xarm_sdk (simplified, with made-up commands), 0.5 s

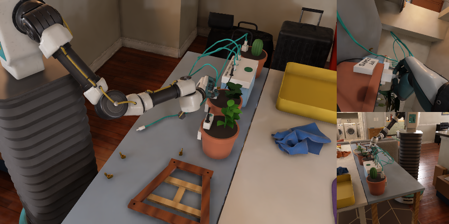R 577 -430 959, 87 -33 -38, 43 88 21, 0, tips 10 39 104, 18 59 107, 7 45 63, -10 43 56, -22 41 51. Base. Camera -434 -1177 1844, 54 56 -63, 73 -68 2
arm.set_servo_cartesian([576.7, -430.4, 958.5, 150.3, 64.4, 126.9])
arm.set_gripper_position(0)
arm.move_thumb(10.0, 38.9, 103.7)
arm.move_index(18.3, 59.1, 107.3)
arm.move_middle(6.7, 45.0, 62.9)
arm.move_ring(-10.0, 43.2, 55.6)
arm.move_little(-21.7, 41.5, 50.7)
base.move(0.0, 0.0, 0.0)

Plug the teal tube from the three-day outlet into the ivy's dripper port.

arm.set_servo_cartesian([576.9, -429.5, 958.8, 159.6, 65.9, 135.6])
arm.move_thumb(21.8, 62.8, 85.8)
arm.move_index(25.5, 29.8, 85.4)
arm.move_middle(6.8, 44.3, 62.5)
arm.move_ring(-10.1, 43.4, 55.4)
arm.move_little(-21.0, 40.6, 51.4)
base.move(-0.1, -0.1, 0.0)
